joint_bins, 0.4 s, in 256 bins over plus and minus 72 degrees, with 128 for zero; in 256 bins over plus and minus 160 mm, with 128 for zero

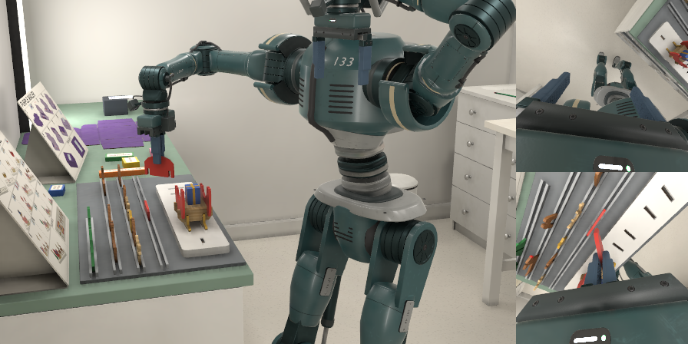R joints 101 88 -103 123 -91 88 97, 336 -387 169, 0 0 -100, -89 -45 0, 5. L joints 136 49 -82 125 -39 104 -95, 237 166 431, 0 0 -100, 0 -100 0, 110. Torso joints 476. Base. Camera 1205 1122 620, -60 -75 -27, -78 62 -1

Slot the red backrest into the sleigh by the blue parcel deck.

136 102 126 139 136 127 127 0 128 128 128 128 128 128 128 255 127 128 128 128
